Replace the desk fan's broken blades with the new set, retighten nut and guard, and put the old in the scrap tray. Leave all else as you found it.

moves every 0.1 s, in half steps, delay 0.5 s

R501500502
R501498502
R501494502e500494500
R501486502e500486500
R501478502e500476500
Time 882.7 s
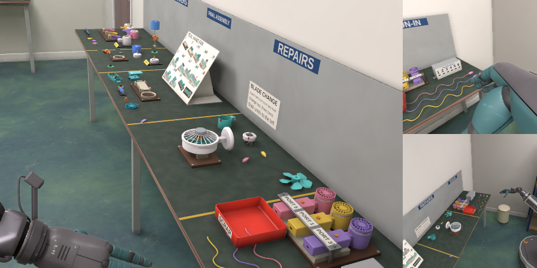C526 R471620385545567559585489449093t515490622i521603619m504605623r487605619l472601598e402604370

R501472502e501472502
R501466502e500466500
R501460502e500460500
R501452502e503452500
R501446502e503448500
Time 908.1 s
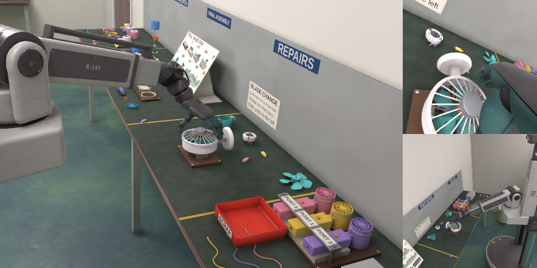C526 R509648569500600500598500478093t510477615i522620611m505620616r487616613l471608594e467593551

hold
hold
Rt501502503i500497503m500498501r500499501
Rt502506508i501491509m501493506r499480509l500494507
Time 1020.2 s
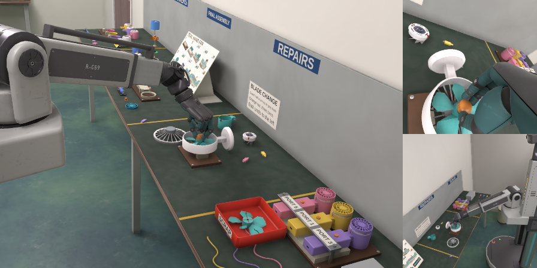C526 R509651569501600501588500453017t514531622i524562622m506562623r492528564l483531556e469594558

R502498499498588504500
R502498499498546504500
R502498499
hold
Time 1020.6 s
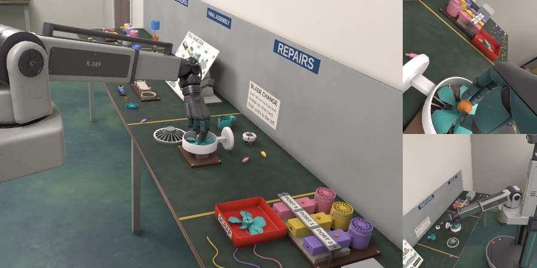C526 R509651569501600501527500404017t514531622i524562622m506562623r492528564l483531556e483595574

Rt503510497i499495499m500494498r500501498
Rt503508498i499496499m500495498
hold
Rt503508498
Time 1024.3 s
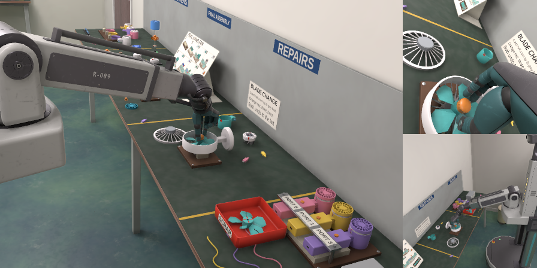C526 R508650568501600499521501598029t514525622i524569623m507570623r492531579l482532570e485593526

R504500502498394504500
R504500502500396503500
R501502502498396501500
R500500500497394503500
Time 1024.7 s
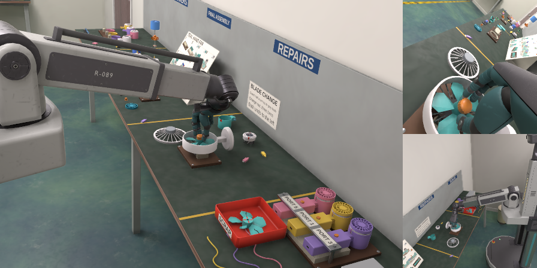C526 R508650568502600500445501584029t514525622i524569623m507570623r492531579l482532570e505594531

R500500500497398503500
R501498502498434501500
R501498502
R501500502498496501500
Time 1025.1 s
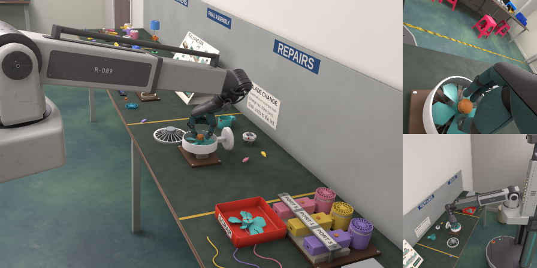C526 R509650568501600501402501520029t514525622i524569623m507570623r492531579l482532570e517595548

R502500499
Rt501502500i500498500m500498500
Rt501505500i500494500m500494500
hold
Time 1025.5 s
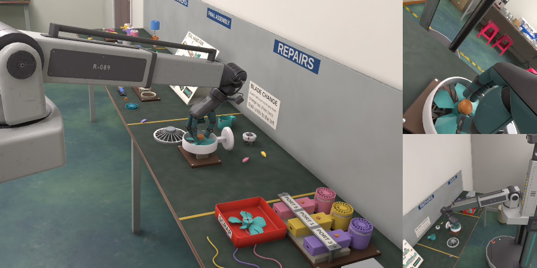C526 R509650568500600501407501462029t514525622i524569623m507570623r492531579l482532570e516596565

Rt500505500i500494500m500494500
Rt500504500i500494499m500494500
Rt500499500i500494499m500499500
Rt500507498i499497499m500496498r500500498
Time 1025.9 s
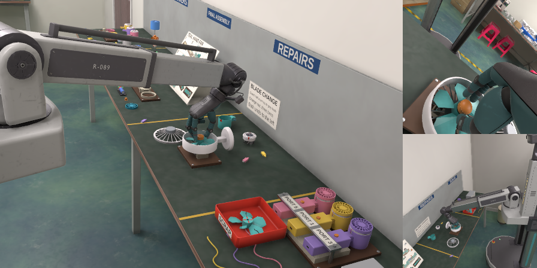C526 R509650568500600500407500462028t515526622i524568623m507569623r492531579l482532570e516596566

Rt501515495i499494499m499492496r500499496l501499497
R503500500500502500500t502518493i498493498m499491495l502499496
R503500500500514500500t501514495i499494499m499493497r500499496
R501500502500532500500r500499496l502500496
R500500500500560500500i499493498m500492497r500499496l501499496
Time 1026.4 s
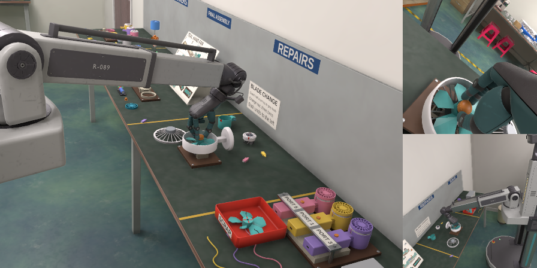C526 R508650568500600500407500462019t515529622i524562623m507564624r492531578l482532570e516596566

R500500500500584500500i499492498r500499496l501499496
R502500499500596500500t501514495m500491497r500499496l501499496
R502500499502598499500t501516494i498491498m500490496r500499496l501500497
R502500499502598499500t502517494i498490498m500489496r500499496l500500497
R502500499503598500500r500499496
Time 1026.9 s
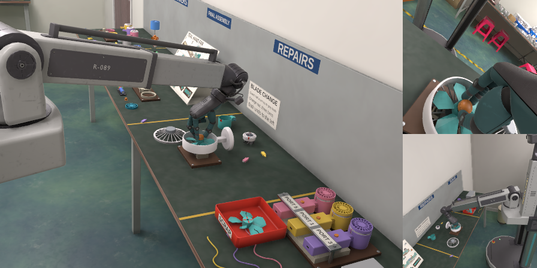C526 R509650568500600500404500473016t515532621i524562623m506563623r492530574l483531566e517596563

R503500500502598499500r500500496l500500498
R503498500502598499500l500501498
R502498499502598499500
R503500497502596499500t501518493m499490496r500500497
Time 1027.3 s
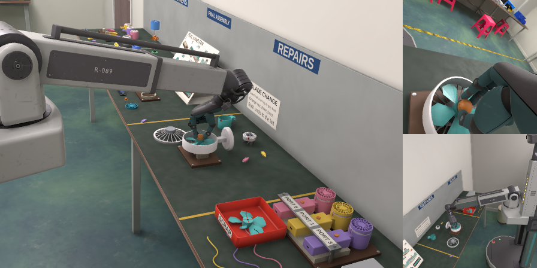C526 R508650569500600499408501540016t515531621i524562623m506563623r492529570l484530560e516595546

R503500497502596499500
R503498497500596497500
R502498499500590497500
R502498499500584497500
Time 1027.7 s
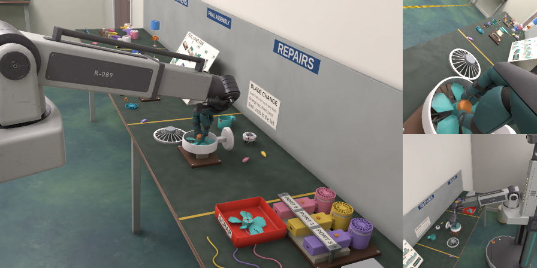C526 R508650569500600500459500591016t516531622i524561623m507563623r492528566l483530557e504595531

R502498499499582498500
R502498499499580498500
R503498500499572498500
R503498500500544497500
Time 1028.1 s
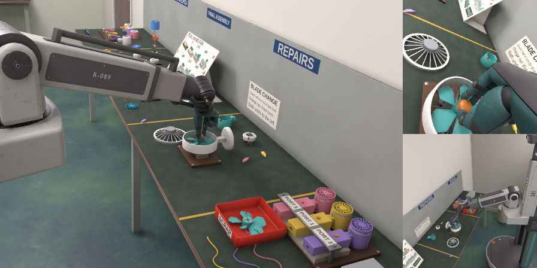C526 R508651569499600500531500595015t516532621i525562623m506563623r492528564l483531556e486594526

hold
R503500497500504500500t501513496i498493499m500492497r500501498l501500501
Rt501505499i499498500m500498499r499501499l501500502
Rt500502500i499499500m500499500r499501502l501500505
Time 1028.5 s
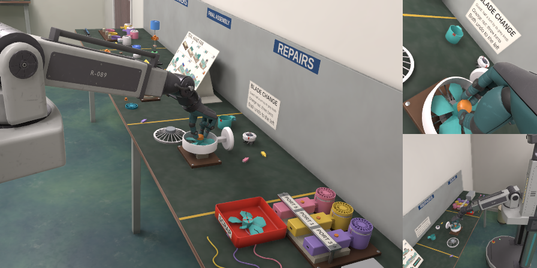C526 R508651569499600500581500558015t516532621i525561623m506563623r492528564l483531556e472593532

R502504499498506501500r499501504l500500506
R502506499498530501500r500501504l500500506
R502506499498554501500m500498499r500501503l500500505
R502506499498566501500t501503499
